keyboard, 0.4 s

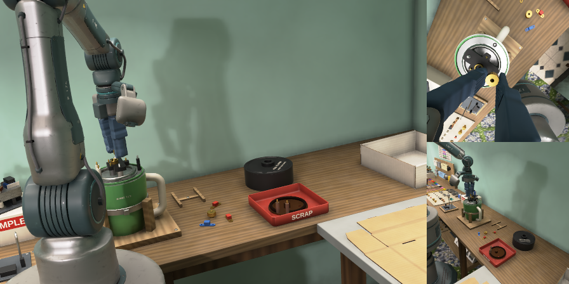R -281 438 1333, 1 100 -1, 63 -1 -77, 22. Camera 681, -3 31 95, 100 10 0

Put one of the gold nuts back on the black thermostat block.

> a2 f10 x22
